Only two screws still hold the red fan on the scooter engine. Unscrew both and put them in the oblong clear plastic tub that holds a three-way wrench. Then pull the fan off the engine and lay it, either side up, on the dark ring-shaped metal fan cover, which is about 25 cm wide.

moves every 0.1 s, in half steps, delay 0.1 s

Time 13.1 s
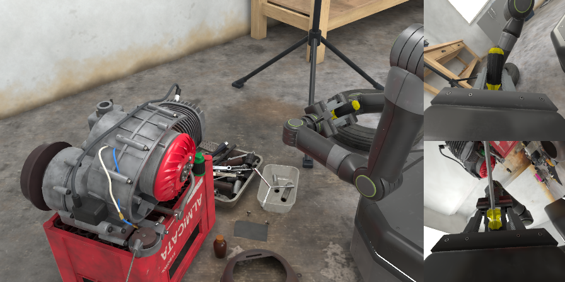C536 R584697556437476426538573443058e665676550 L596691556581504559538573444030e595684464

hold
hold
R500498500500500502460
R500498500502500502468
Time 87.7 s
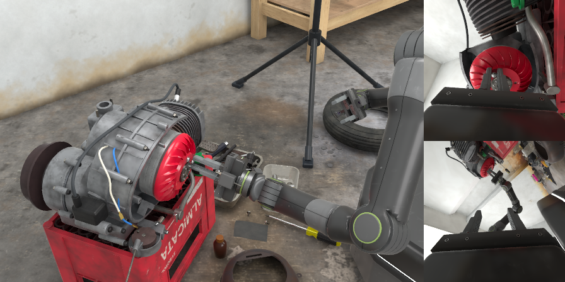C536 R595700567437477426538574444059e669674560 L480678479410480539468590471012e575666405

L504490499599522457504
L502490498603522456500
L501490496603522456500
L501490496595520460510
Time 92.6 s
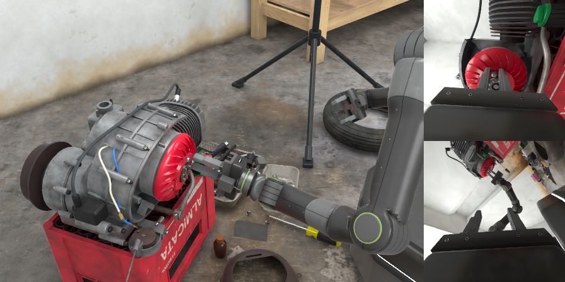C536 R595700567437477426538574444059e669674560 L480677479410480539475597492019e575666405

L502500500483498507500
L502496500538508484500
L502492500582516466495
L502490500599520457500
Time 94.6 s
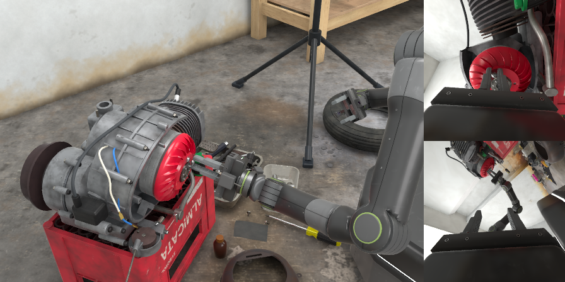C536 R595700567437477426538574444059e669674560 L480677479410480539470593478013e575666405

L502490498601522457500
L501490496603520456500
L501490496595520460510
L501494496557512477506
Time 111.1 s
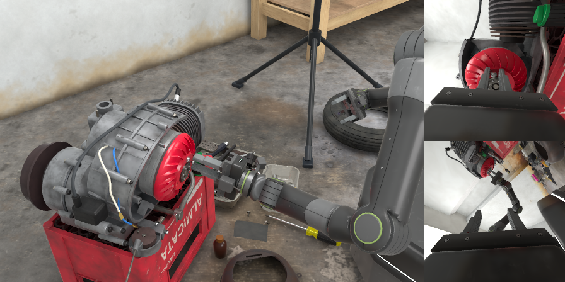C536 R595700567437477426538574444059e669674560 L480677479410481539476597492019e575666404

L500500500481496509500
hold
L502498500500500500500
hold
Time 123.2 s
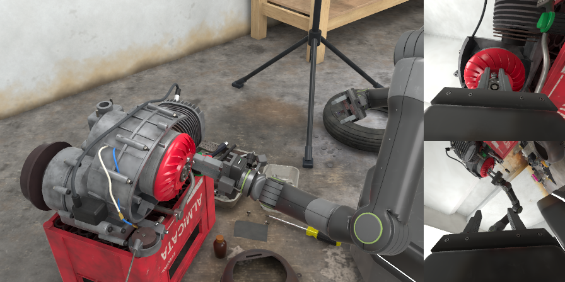C536 R595700567437477426538574444059e669674560 L480677479410481539480598501019e575666404

L500502500441488527500
L502500500483496507500
L502496500538508482500
L504494499582518466495
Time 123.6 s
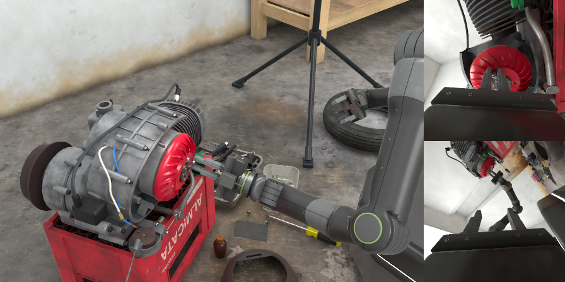C536 R595700567437477426538574444059e669674560 L480678479410481539468590471012e575666405

L504492499601522459500
L502490498603522456504
L501490496602522454500
L501492496595520460510
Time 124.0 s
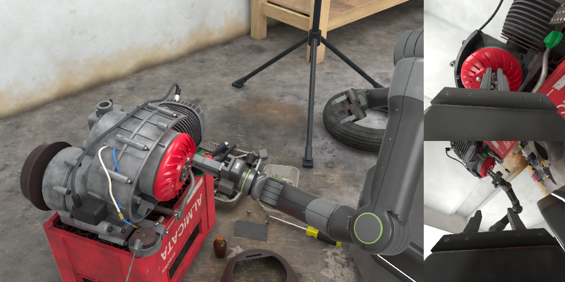C536 R595700567437477426538574444059e669674560 L480676478410480539500590544012e575666404

L501494496557512477507
L502496500512502496500
L500500502460492518500
L501502504420484534500
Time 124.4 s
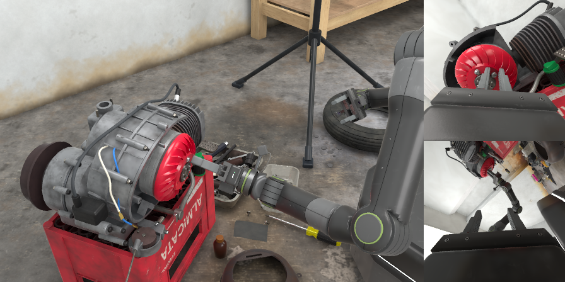C536 R595700567437477426538574444059e669674560 L481676478410480539513572568019e575665403

L501504504401478541500
L500506502399478543500
L500506500399480543500
L500504500407480540500
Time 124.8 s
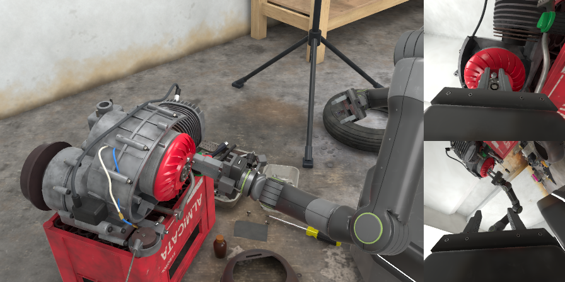C536 R595700567437477426538574444059e669674560 L480677479410481539480598502019e575666404

L500502500443488525500
L500500500481496509500
L502498500
hold
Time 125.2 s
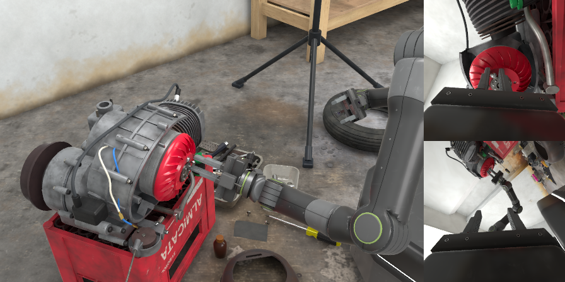C536 R595700567437477426538574444059e669674560 L480678479410481540466588466019e575666405

L502498500500500500489
L502498500498500500500
L502498500504502499500
L502494500542508484500
L502492500582516466500
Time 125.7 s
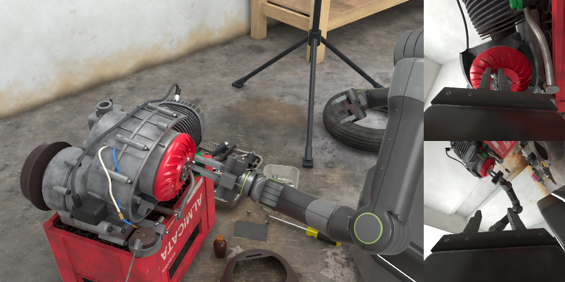C536 R595700567437477426538574444059e669674560 L480678479410480540466588467013e575666404

L502490498599520457500
L501490496603522456495
L501492496603522456500
L499492494595520460510
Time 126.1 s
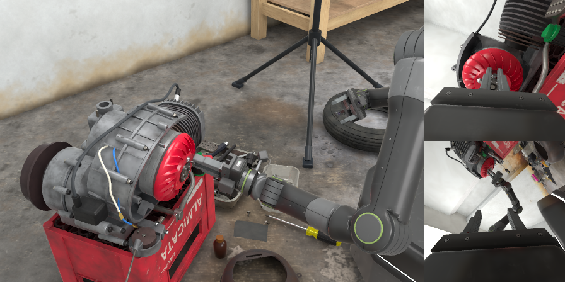C536 R595700567437477426538574444059e669674560 L481676479410480539495593535012e575666404

L499494496557512475507
L500498498511502494500
L500500502460492518500
L503502504420484536500
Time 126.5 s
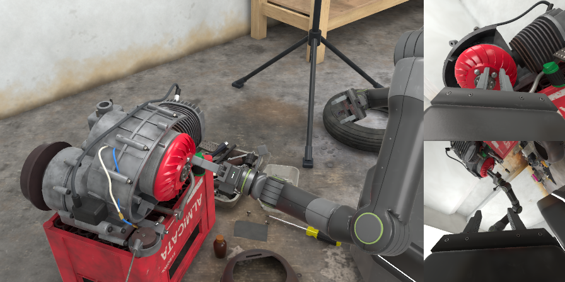C536 R595700567437477426538574445059e669674560 L480676478410481539516569570022e575665403

L501504504403478543500
L500506502397478544500
L500506500399478543500
L500506500407480540489
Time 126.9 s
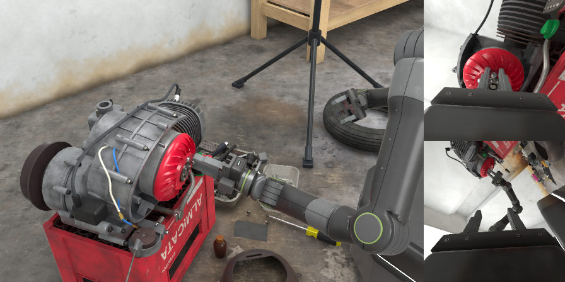C536 R595700567437477426538574444059e669674560 L480677479410480539483598511019e575666404

L500502500441488525500
L500500500485498506500
L502496502538508484500
L502494502582516464495
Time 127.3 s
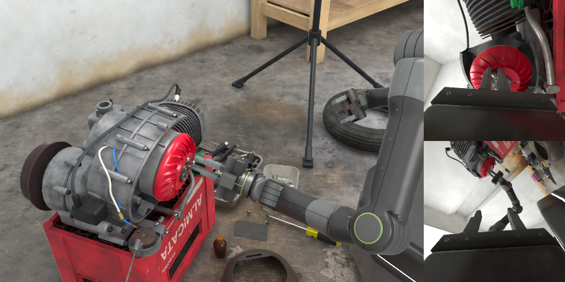C536 R595700567437477426538574444059e669674560 L480678478410480540466588467013e575666404

L502492500601522457500
L502490500603524456500
L502490498603522456500
L501492496595520460510
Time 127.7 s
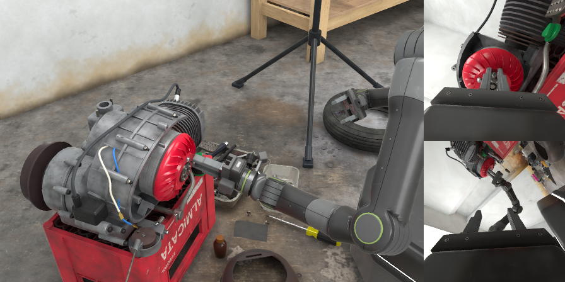C536 R595700567437477426538574444059e669674560 L481676478410480539495593535013e575666404

L502494498557512475506
L500496500511504494500
L500500502460492518500
L503502504420484536500
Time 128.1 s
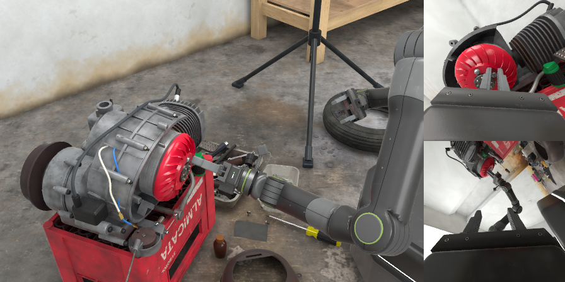C536 R595700567437477426538574444059e669674560 L481676478410481539516569570015e575665403

L503504504403480543500
L500506502397478544500
L498506500399478543500
L500504500409480540489
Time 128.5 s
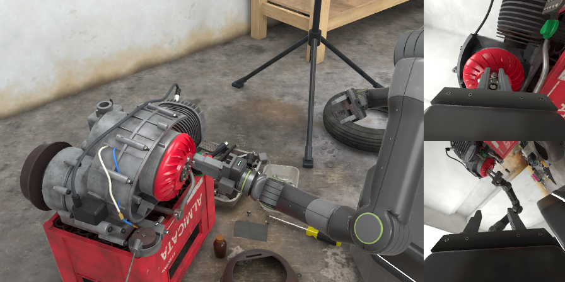C536 R595700567437477426538574444059e669674560 L481677479410480540483598511019e575666404

L500502500441488525500
L502500500483496507500
L502494500538508484500
L504492499582516466500
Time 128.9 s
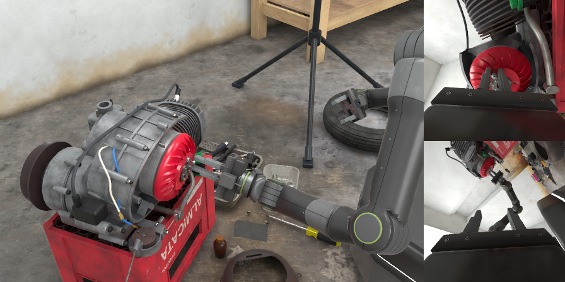C536 R595700567437477426538574444059e669674560 L480678479410481540467588467013e575666405

L504490497601520457500
L502490498603522456495
L501492496603522456500
L501492494595520460510
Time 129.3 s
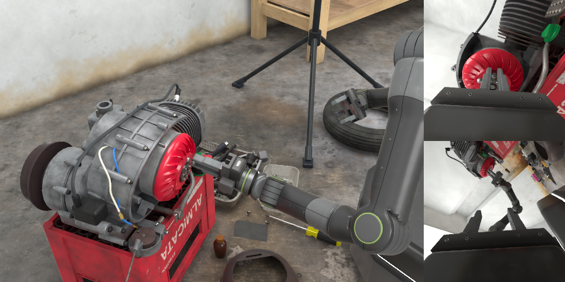C536 R595700567437477426538574444059e669674560 L481676479410480539495594535012e575666404

L501494496557512475507
L502498498512502496500
L502502500460492518500
L502504502420482534500
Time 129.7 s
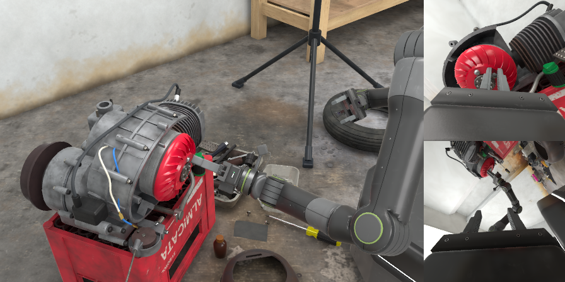C536 R595700567437477426538574444059e669674560 L481676478410480539515569570012e575665403

L501504504403478541500
L501504504399478543500
L500506500399480543500
L500506500407482540489
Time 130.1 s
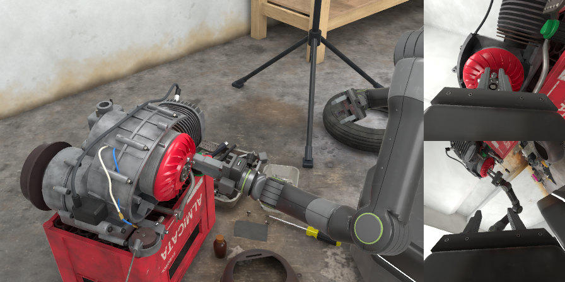C536 R595700567437477426538574444059e669674560 L481677479410481539484598511019e575666404

L500502500441488525500
L500500500483496507500
L502496502538508484500
L502494502582518466495
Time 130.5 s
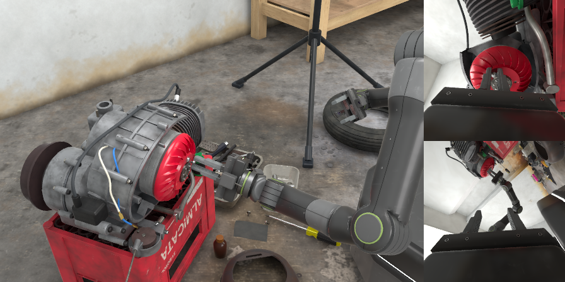C536 R595700567437477426538574444059e669674560 L480678478410481540466588467012e575666404

L502490500601522457500
L502490498602522454500
L499490496603522456504
L499492496595520460510
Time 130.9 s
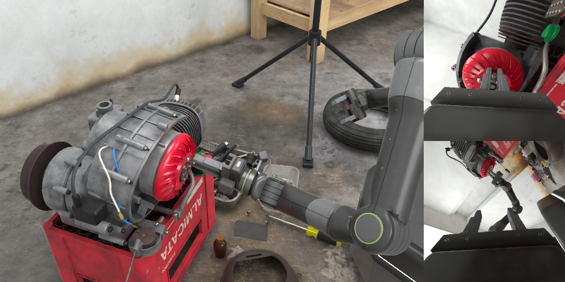C536 R595700567437477426538574444059e669674560 L481676478410481539495593535012e575666404

L499494496557512475507
L500498500510502497500
L500500502460490518500
L503502504420482534500
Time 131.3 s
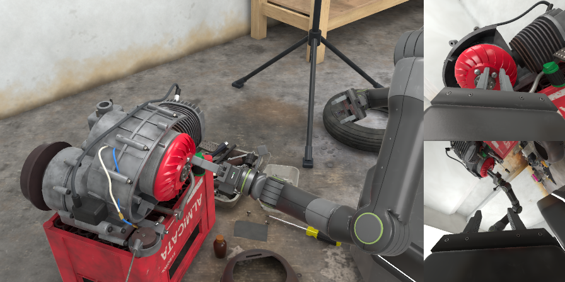C536 R595700567437477426538574444059e669674560 L481676478410480539515570570022e575665403

L503504504403480541500
L500506502399480543500
L498506500399478543500
L500504500407480540500
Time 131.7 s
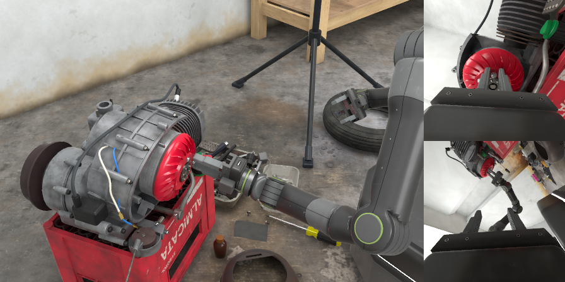C536 R595700567437477426538574444059e669674560 L481677479410481540484598511019e575666404

L502502500443488525500
L502500500479496509500
hold
hold
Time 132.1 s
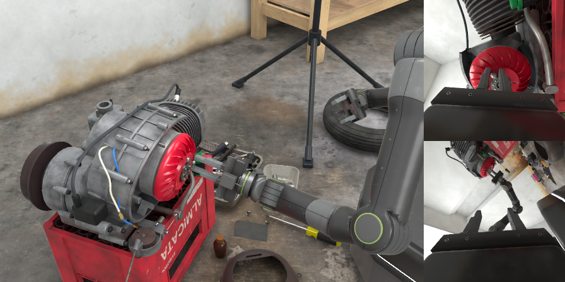C536 R595700567437477426538574444059e669674560 L480678479410481539467588466019e576666405

L500496500500500500489
L502496500506502499500
L502494500542508484500
L502492500580516466500
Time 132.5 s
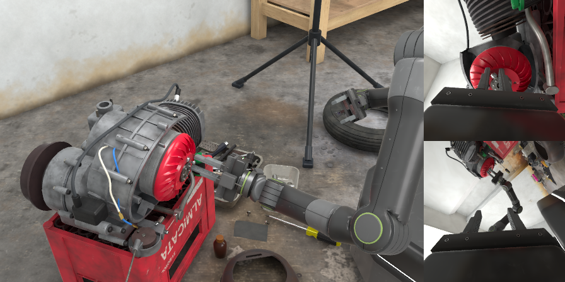C536 R595700567437477426538574444059e669674560 L480678479410481540468590472019e575666404

L502492500599522457500
L502492498603522456500
L501492496603522456500
L501492494595520460506
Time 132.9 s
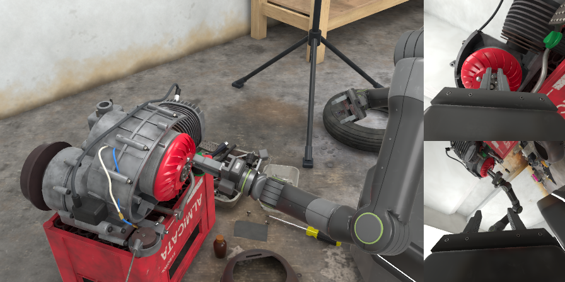C536 R595700567437477426538574444059e669674560 L481676478410480539499590544013e575666404

L499494496557512475500
L500498498511502494500
L502500502460492518500
L503502504420484534500
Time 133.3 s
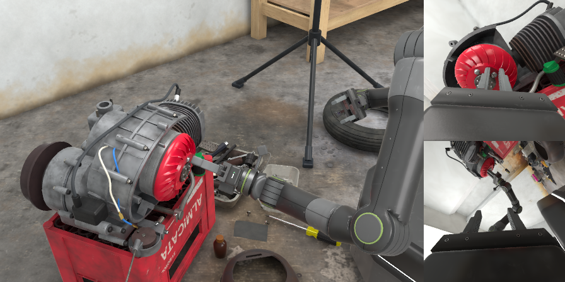C536 R595700567437477426538574444059e669674560 L480676478410480539514572568019e575665403

L501504504401478541500
L500506502397478544500
L500506502399480543500
L500504500409482540489
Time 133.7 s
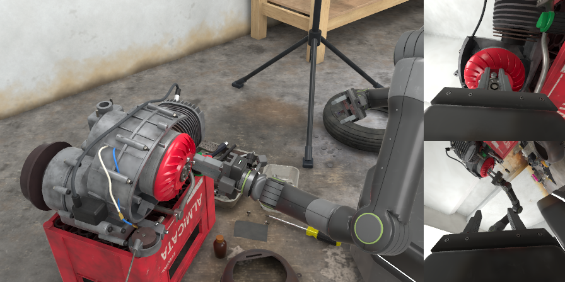C536 R595700567437477426538574444059e669674560 L481677478410481539480598501019e575666404

L500502500441488527500
L500498500485496508500
L502494500538508484500
L502494500582516466500
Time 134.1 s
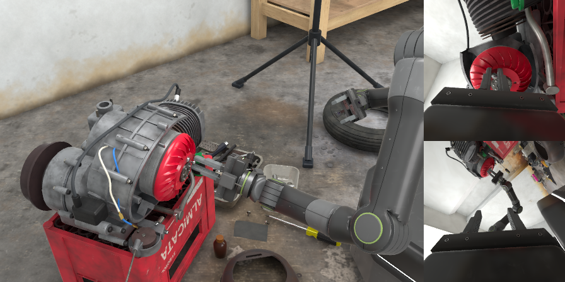C536 R595700567437477426538574444059e669674560 L480678479410480540468590471012e575666405

L502492498599520457500
L502490498602522454495
L501492496602522455500
L501492494597520459510
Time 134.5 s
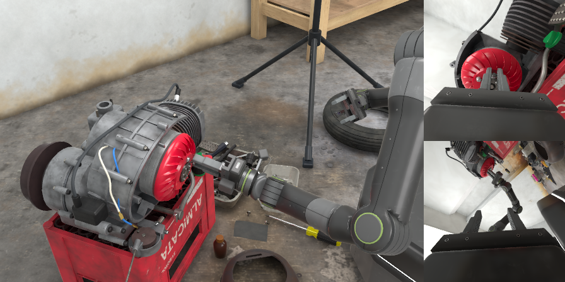C536 R595700567437477426538574444059e669674560 L481676479410480539500590544012e575666404

L499494496559512475507
L500498498511502494500
L500502500458492518500
L503502504420484534500
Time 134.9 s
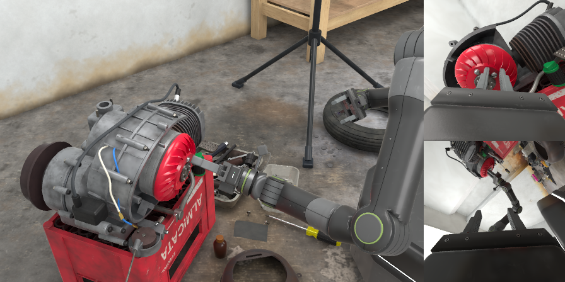C536 R595700567437477426538574445059e669674560 L480676478410481539513572568019e575665403

L503504504403480541500
L501504504399478543500
L500506502400478545500
L500506500407480540489
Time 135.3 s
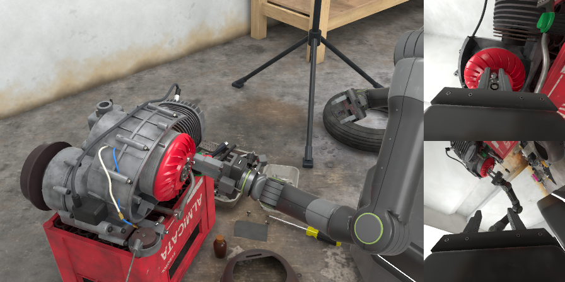C536 R595700567437477426538574444059e669674560 L481677479410481539480598502019e575666404

L500502498441488525500
L500500498485498506500
L502496500538508484500
L502494500580516466495
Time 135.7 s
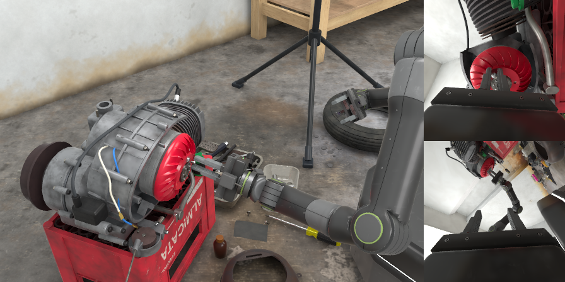C536 R595700567437477426538574444059e669674560 L480678479410480540468590471013e575666404

L502492500599520457500
L502490498602522455500
L501492496603522456500
L499492496595520460510
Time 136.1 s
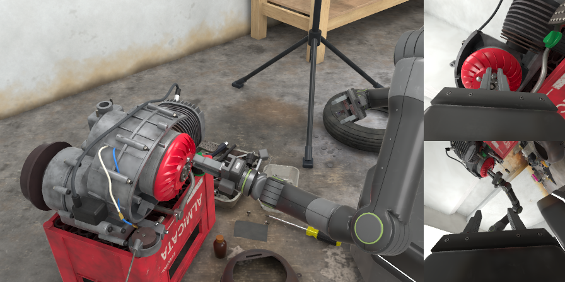C536 R595700567437477426538574444059e669674560 L481676478410481539500590544013e575666404

L499494496559512475506
L500498498511502494500
L500500502460492518500
L503502504420484536500
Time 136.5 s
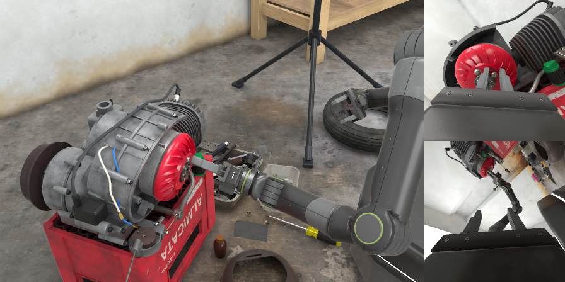C536 R595700567437477426538574444059e669674560 L480676478410481539514573567023e575665403

L503504504403480543500
L501504504399478543500
L500506502399478543500
L500506500407480540489
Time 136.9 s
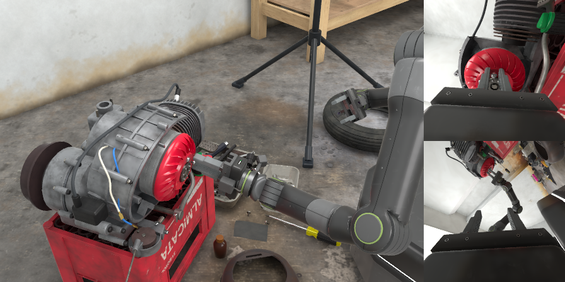C536 R595700567437477426538574444059e669674560 L481677479410480539479598502019e575666404

L500502498441488525500
L500500500485496506500
L502496500538508484500
L502494500582518466495
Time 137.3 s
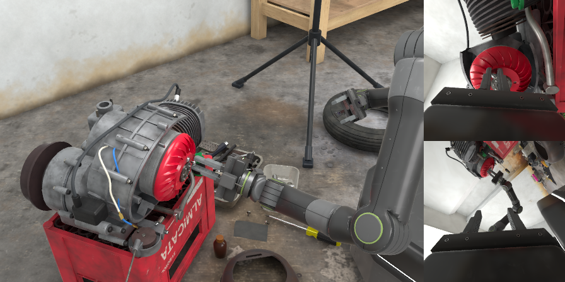C536 R595700567437477426538574444059e669674560 L480678479410480539468590471013e575666404

L502492500599522457500
L502490498602522455500
L501492496602522454500
L499492496595520460510
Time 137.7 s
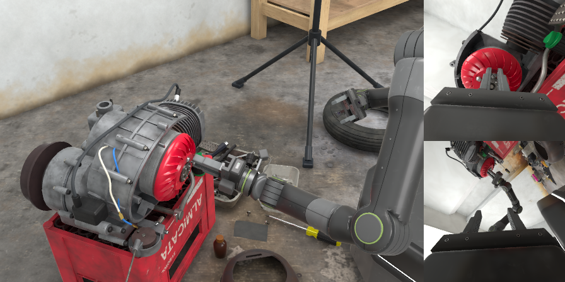C536 R595700567437477426538574444059e669674560 L481676478410480539500590544013e575666404

L499494496557512475506
L502496500512502496500
L502500502460492518500
L501502504420484534500
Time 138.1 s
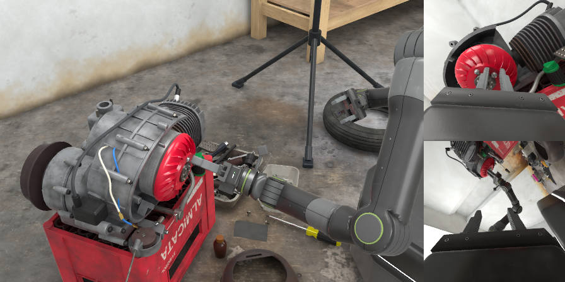C536 R595700567437477426538574444059e669674560 L481676478410480539513572568023e575665403

L501504504401478541500
L500506502399478543500
L500506500399480543500
L500504500407480540500
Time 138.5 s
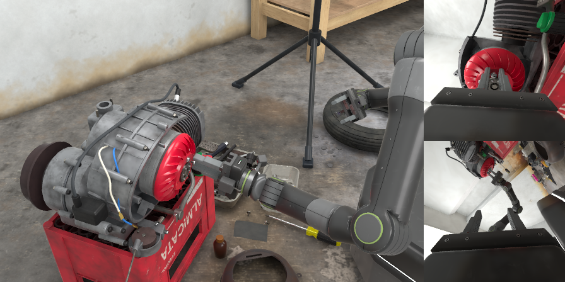C536 R595700567437477426538574444059e669674560 L480677478410481539480598502019e575666404

L500502500443488525500
L502500500481496509500
L502498500
hold
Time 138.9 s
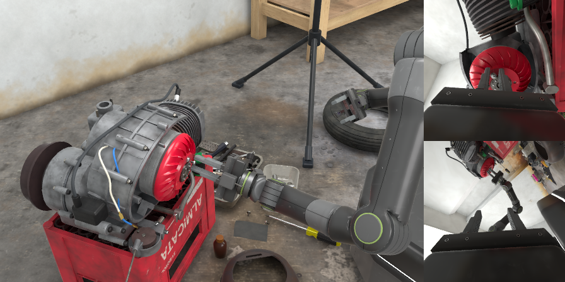C536 R595700567437477426538574444059e669674560 L480678479410481540466588466019e575666404

L500498500500500500489
L502498500498500500500
L502496500504502499500
L502494500542508484500
L502492500582516466500
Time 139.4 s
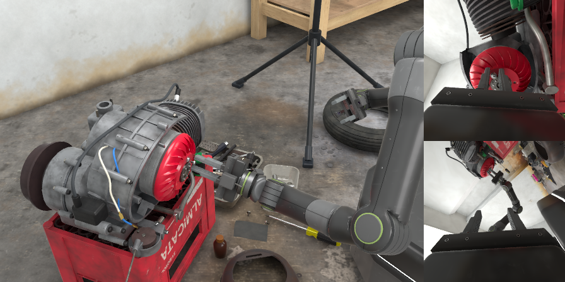C536 R595700567437477426538574444059e669674560 L480678479410480540468590471014e575666404

L502492500599520457500
L502492498601522457500
L501492496603522456495
L501492494595520460510
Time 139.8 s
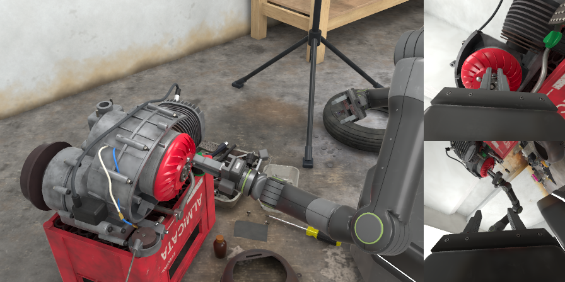C536 R595700567437477426538574444059e669674560 L481676478410480539499590544012e575666404

L501494496557512475506
L500498498511502494500
L500502502460492516500
L501504504420484534500
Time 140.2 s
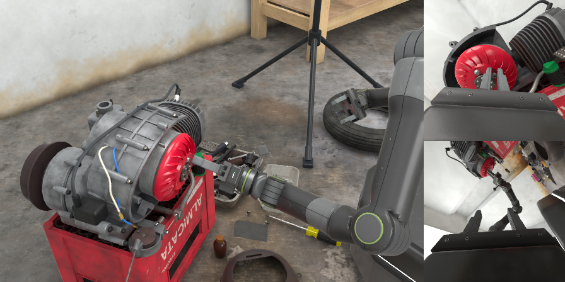C536 R595700567437477426538574444059e669674560 L481676478410481539514572568015e575665403

L501504504403480543500
L500504502400478545500
L500504500399478543500
L500504500407480540489
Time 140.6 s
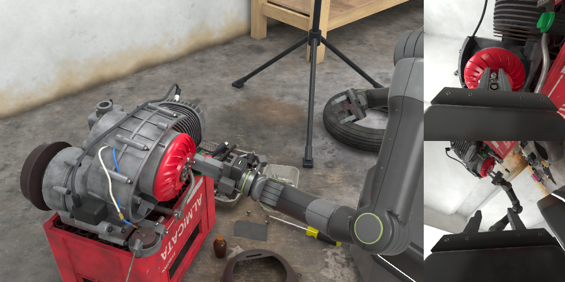C536 R595700567437477426538574444059e669674560 L480677479410480539479598502018e575666404

L502502500441488525500
L502502500485496506500
L502498500538508484500
L504494501580518466500
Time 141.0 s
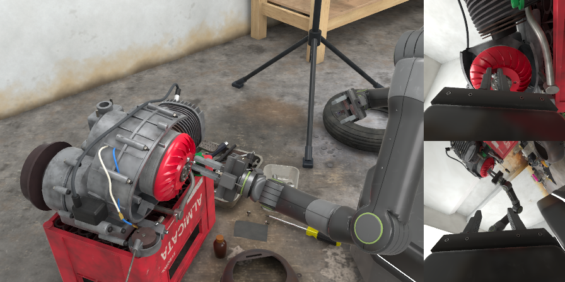C536 R595700567437477426538574444059e669674560 L480678478410480539468590471012e575666404

L504492499601522457500
L502492498604522454500
L501492496604522454504
L501492496595520460510
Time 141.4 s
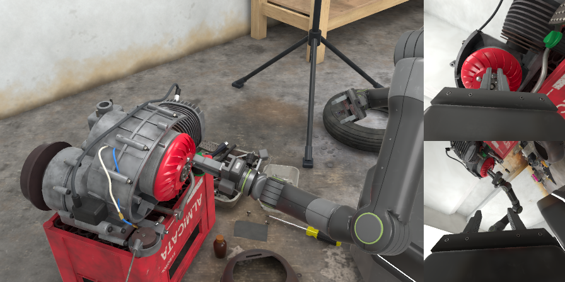C536 R595700567437477426538574444059e669674560 L481676478410480539500590544012e575666404

L501494496557512475507
L502498498512502496500
L502500502460492518500
L501502504420484534500
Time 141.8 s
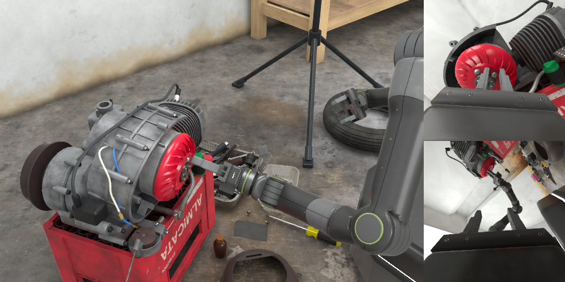C536 R595700567437477426538574444059e669674560 L481676478410480539513573568022e575665403

L501504504403480541500
L501506504399478543500
L500506502399478543500
L500504498407480540489
